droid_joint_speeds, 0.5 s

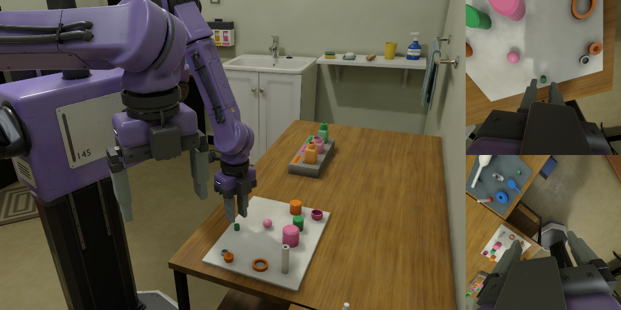R joints 138 20 50 72 102 110 -160, 556 -150 329, 0 0 -100, -36 -93 0, 94. L joints 153 -13 8 128 27 -28 -11, 385 179 57, 0 0 -100, -23 -97 0, 27. Torso joints 686. Base. Camera 921 -404 595, -62 66 -43, 74 67 -3

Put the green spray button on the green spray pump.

[0.00, 0.00, 0.00, 0.01, 0.00, 0.00, 0.00, 0.00, -0.18, 0.00, -0.01, -0.04, -0.03, 0.16, -0.06, 0.72, 0.000, 0.000, 0.000, 0.000]
